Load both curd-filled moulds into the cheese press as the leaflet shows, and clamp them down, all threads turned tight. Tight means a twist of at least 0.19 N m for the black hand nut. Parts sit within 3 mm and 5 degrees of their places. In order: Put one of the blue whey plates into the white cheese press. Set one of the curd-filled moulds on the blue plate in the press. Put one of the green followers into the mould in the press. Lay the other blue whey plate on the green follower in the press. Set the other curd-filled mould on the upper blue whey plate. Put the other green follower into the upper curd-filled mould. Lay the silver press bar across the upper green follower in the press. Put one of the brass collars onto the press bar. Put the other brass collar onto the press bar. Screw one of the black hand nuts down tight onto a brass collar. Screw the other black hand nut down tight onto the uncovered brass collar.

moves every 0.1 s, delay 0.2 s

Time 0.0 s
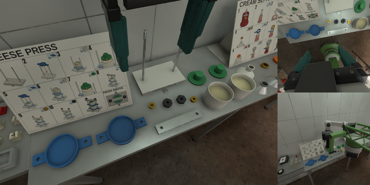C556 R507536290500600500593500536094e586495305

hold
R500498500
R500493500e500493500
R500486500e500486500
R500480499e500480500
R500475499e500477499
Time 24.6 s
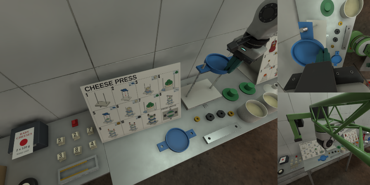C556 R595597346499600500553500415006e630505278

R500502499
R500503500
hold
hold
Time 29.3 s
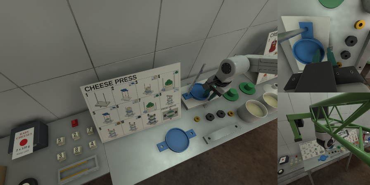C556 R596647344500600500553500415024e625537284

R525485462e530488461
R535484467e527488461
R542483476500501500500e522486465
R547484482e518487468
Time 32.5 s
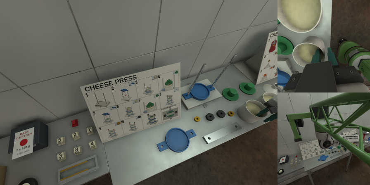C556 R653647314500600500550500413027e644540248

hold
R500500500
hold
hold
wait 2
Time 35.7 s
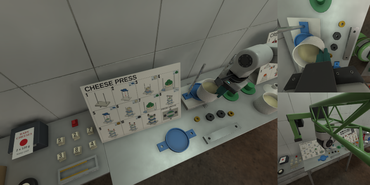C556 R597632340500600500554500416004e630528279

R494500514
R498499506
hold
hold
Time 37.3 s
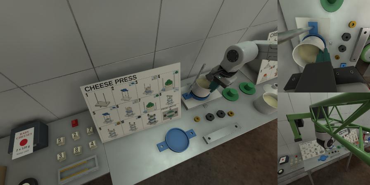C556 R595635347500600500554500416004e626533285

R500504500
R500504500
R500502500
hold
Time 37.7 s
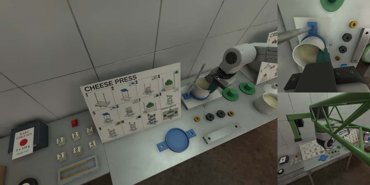C556 R595638347500600500554500416004e625534285

hold
R499500500500500500520
hold
R500499500
hold
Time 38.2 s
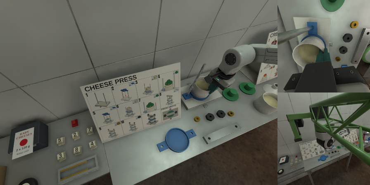C556 R595638347500600500554500416004e625534285

hold
hold
hold
hold
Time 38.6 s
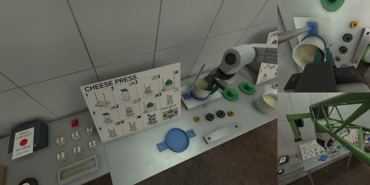C556 R595638347500600500554500416024e625534285

hold
R500489500
R500478499
R502474494
R505479486
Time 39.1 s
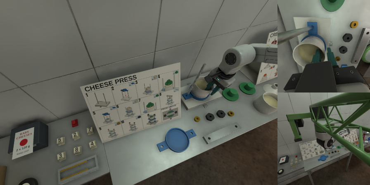C556 R595635347500600500554500416024e626531285

R510485474
R512490464500499500534
R506493462500496500500
R498495468500492500500
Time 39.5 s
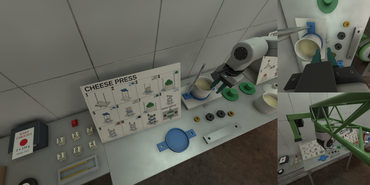C556 R597628340500600500554500416024e633524277

R492497479499491500500
R492499488499493500500
R494500495
hold
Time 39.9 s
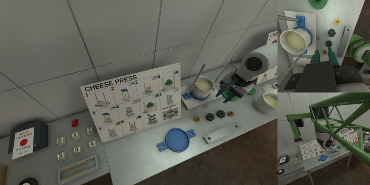C556 R596626328500600500562500422039e635520273

hold
hold
hold
hold
B500498500
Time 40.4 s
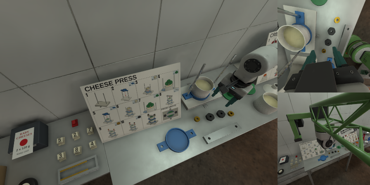C556 R595626327500600500563500423058e635520273

B500491500
B499481500
B499472500
B499465500
B498459501
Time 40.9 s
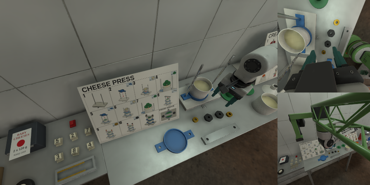C556 R593629327500600500564500423058e635523274

B498455501
B498452500
R500500500500499500500 B498451500
B499453500
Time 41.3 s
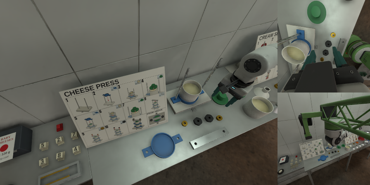C556 R604629329500600500564500424058e647523276

R500499500 B499458500
B498464501
B499471500
B499480500
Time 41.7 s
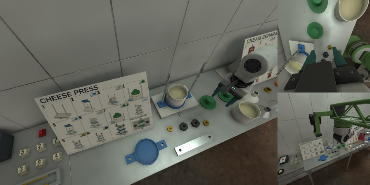C556 R598633333500600500565500424058e640527279

B500489500
hold
hold
hold
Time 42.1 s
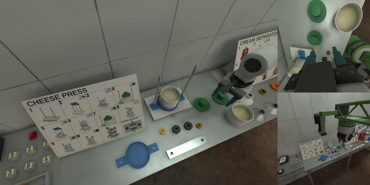C556 R596631327500600500564500423058e635525272

hold
hold
R497507505
R494514511
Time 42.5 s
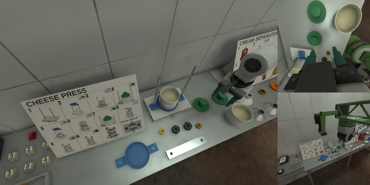C556 R595631327500600500564500423058e635526272

R490522518
R489526521
R489525520
R491520516
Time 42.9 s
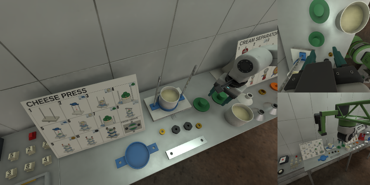C556 R592638333500600500564500423058e630533279

R494513511
R497508507
hold
hold
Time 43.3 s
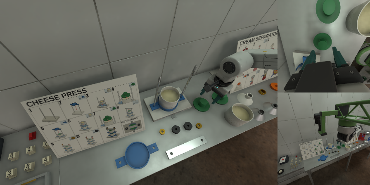C556 R589646339500600500564500423058e626539283

hold
hold
R500500500
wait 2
R500509500
R501518500
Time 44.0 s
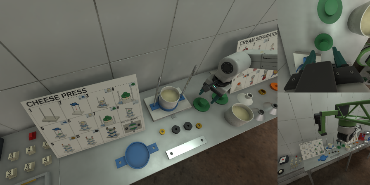C556 R589647339500600500564500423058e626539283

R501523500
R501523500
R501522500
R500520500
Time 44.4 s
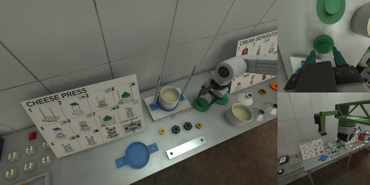C556 R590655339500600500564500423058e624546284

R500515500
R500510500
R500505500
hold
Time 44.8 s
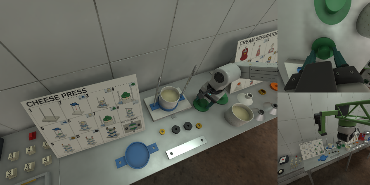C556 R590662339500600500564500423058e622551285

hold
R500499499500500500460
R500500500500500500460
R501500500500500500460
R500500500500500500460
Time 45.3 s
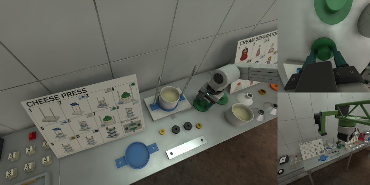C556 R590662339500600500564500423057e622551285

R500499500500500500460
R500500500500500500461
hold
hold
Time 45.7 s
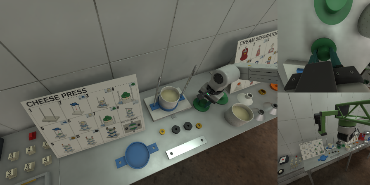C556 R590662339500600500564500423038e622551285

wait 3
R499489499
R498477498
R496465496500498500500
R491460493500496500500
R482459487500493500500
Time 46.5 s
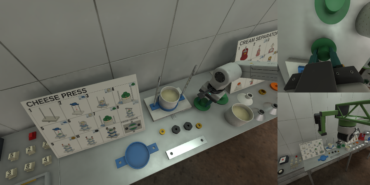C556 R589656339500600500564500423038e624545284

R474462480500491500500
R467470474499488500500
R463477470499486500500
R460481468499485500500
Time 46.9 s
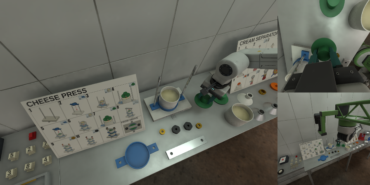C556 R581640333501600501572500431038e626531284

R460482469500485500500e491488510
R459483474500485500500
R458484481499486500500
R462489495499488500500
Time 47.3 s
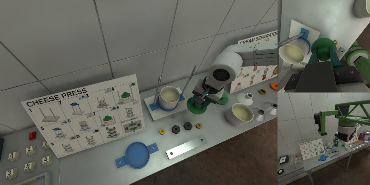C556 R564632320501600501585500448038e622525289

R468494509500491500500
R475499521500495500500
R480502527500498501500
R485503531
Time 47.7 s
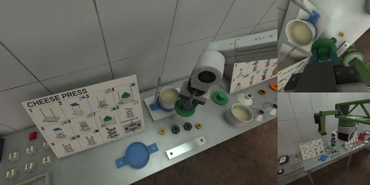C555 R553627321501600500593499462038e617524298

R487504531
R488504530
R490504527
R493503520
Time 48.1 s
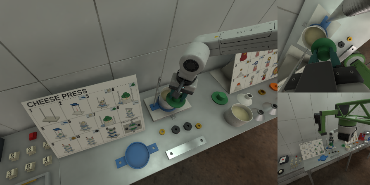C555 R546629333500600500593500463038e609528303

R496501513
R498500506
hold
hold
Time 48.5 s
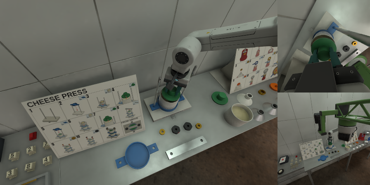C555 R544630341500600500593500463038e606530305

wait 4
R500501500
R500503500500500499500
R501505500
R501505500
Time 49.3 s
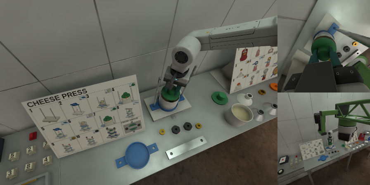C555 R544631341500600500593500463038e605531306

R501505500
R501505500
R501506500
R500506500
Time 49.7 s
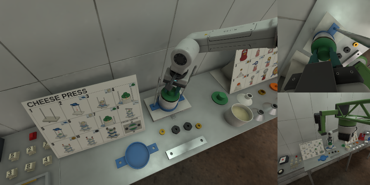C555 R544633341501600500593499463038e605532306

R500505500
R500505500
R500505500
R500505499
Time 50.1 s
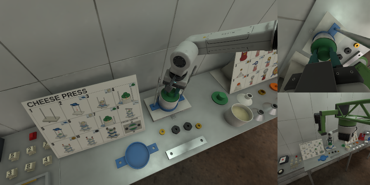C555 R544636341501600500593499463038e604534306

R500505499
R500505500
R500505500
R500505500
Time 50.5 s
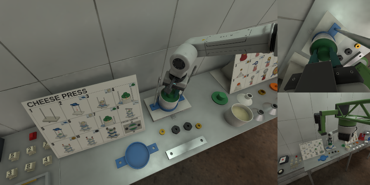C555 R544638341501600500593499463038e604535306

R500504500
R500502500
R500499500
hold
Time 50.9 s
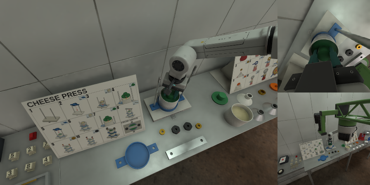C555 R544640341501600500593499463038e604537306

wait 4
R501500500500500500516
R501499500
hold
hold
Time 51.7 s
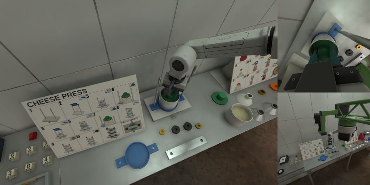C555 R544640341501600500593499463038e604537306

hold
hold
hold
hold
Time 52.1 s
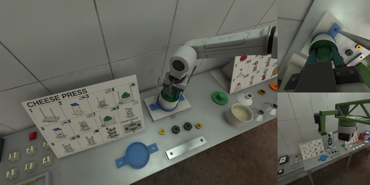C555 R544640341501600500593499463054e604536306

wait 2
R500488499
R500476499
R502473495
R504479488500500501500
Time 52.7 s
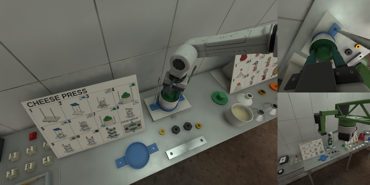C555 R544635341501600500593499463054e605533306

R509486475
R514491462
R515495452
R511497447499502500472
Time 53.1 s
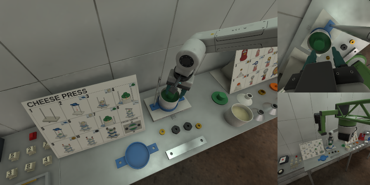C555 R548629331500600500593500463054e612526302

R498502446499506500500
R485507448500510500500
R472511452500513500500e485518511
R466514456499514500500e479529514
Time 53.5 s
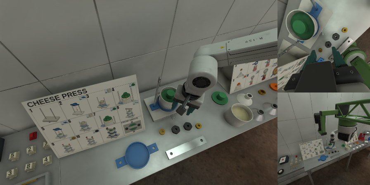C555 R548629310500600500590500456049e615524299

R464515458499514500500e472535515
R464515458500515500500e470537514
R463515458500515500500e466540512
R463515458500515500500e463543509
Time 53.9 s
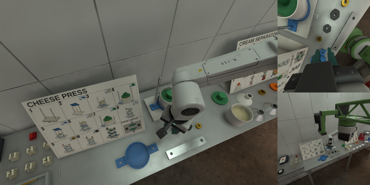C555 R533635291500600500579500439026e605538305

R464515458500514500500e461545505
R465514459500514500500e460545501
R469513464500513500500e464541497
R475510471500510500500
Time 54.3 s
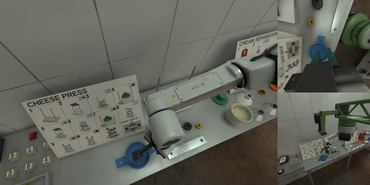C555 R518642274500600500565500424026e589557307

R483507480500507500500
R490504488500504500500
R496502494
hold
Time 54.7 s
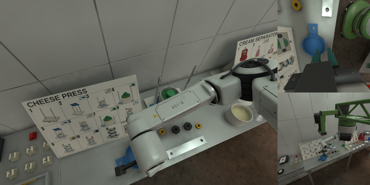C555 R510645265501600500556500417026e579567306

hold
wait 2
R500508500
R500518500
R501526500
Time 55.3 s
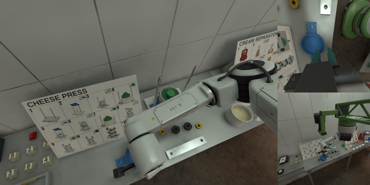C555 R510646265500600500556500417026e579567306

R501528500
R501526499
R501521499e501511493
R501515500
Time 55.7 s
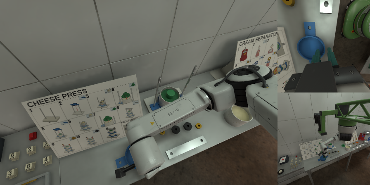C555 R510657264501600500556500417026e578572303

R500510500
hold
R500501500
hold
